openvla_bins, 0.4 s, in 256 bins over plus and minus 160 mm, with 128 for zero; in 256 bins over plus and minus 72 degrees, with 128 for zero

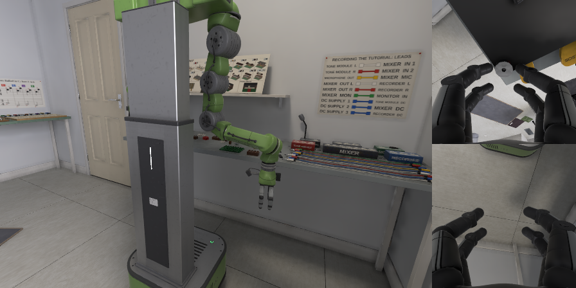R 213 248 867, -2 97 24, 23 -23 94, 60, tips 18 -38 147, 18 38 147, -18 38 147, -18 -38 147. L -636 -151 1539, -8 98 21, 54 22 -82, 34, tips 19 25 147, 18 -25 146, -18 -25 146, -18 25 146. Base. Camera 1107, 2 -97 -24

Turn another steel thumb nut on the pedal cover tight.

128 128 128 128 128 128 121 128 128 128 128 128 128 128 128 128 128 128 128 130 129 125 129 104 122 48 128 124 128 128 132 128 128 131 128 128 124 128 128 128 128
